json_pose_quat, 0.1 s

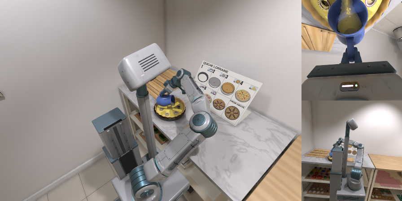R -305 430 151, -58 -33 -75, 50 -87 0, 13. Base. Camera 358 -87 820, -64 40 -65, 60 79 -10
{"arm": {"position": [-0.305, 0.430, 0.151], "rotation": [0.091, 0.904, 0.240, -0.343], "gripper": 0.013}, "base": [0.000, 0.000, 0.000]}

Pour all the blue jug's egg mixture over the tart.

{"arm": {"position": [-0.321, 0.422, 0.151], "rotation": [0.067, 0.931, 0.244, -0.264], "gripper": 0.000}}
